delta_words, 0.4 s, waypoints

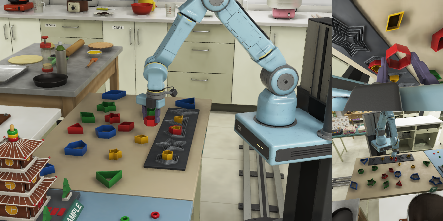R -35 648 1601, 0 100 0, -84 0 54, 44. Base. Camera 1527, 0 36 93, 100 0 0

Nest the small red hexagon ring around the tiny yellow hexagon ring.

R right 51 down 1 near 155 ccw 19 close 5 B500500500
